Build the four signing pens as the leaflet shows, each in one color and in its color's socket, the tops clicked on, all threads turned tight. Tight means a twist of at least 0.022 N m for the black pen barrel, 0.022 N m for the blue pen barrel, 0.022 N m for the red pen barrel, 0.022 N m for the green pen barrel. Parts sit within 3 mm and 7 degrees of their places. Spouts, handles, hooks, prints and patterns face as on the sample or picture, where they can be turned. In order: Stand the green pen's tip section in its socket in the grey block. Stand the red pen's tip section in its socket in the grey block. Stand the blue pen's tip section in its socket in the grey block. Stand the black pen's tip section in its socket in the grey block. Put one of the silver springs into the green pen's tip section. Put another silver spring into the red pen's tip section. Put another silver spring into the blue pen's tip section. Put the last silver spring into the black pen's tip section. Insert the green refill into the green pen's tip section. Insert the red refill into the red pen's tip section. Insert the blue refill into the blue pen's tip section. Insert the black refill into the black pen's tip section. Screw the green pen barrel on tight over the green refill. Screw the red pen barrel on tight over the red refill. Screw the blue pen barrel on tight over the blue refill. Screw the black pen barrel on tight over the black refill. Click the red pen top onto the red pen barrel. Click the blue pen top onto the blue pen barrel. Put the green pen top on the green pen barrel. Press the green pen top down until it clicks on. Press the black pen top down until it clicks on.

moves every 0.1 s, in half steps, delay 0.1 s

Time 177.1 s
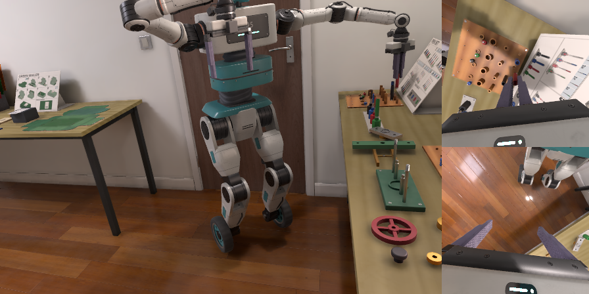C523 R503551527500600500591500541128e429495535 L710603648501600500597499526013e644521679

L463418456498492502500
L455430445498492502500e496498513
L445448435500492502500
L440462426500492502500
L437478422500492500500
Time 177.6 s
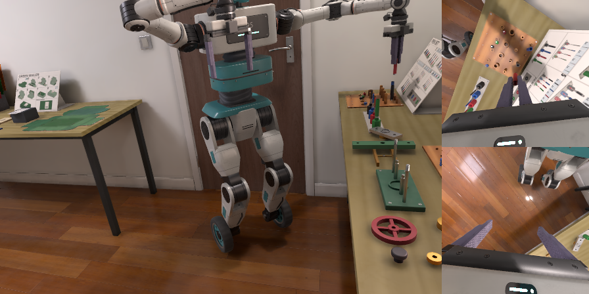C523 R503551527500600500591500541128e429495535 L696583631500600500594500534013e642518683

L434488421500492500500
L434494421500494502500
L436496420498494502500
L434498421498492502500
L433496421498492502500
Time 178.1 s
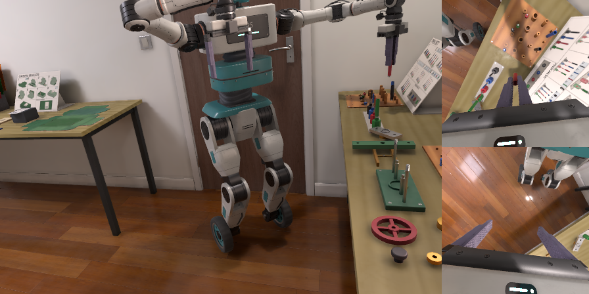C523 R503551527500600500591500541128e429495535 L681581612500600500592500540013e644521678

L433496421500492500500
L436498418500492500500e516518442
L434498419500492502500
L434500421500492500500
L435506423498492500500
